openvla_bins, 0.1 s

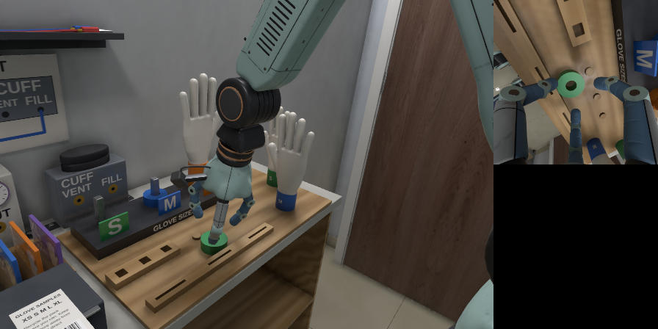R -58 110 637, -24 81 53, 3 -54 84, 62, tips 0 -38 146, 34 19 146, -34 19 146. Camera 424, 7 -91 -40

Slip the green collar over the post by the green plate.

128 130 128 124 128 127 110 128 128 128 128 128 128 128 128 128
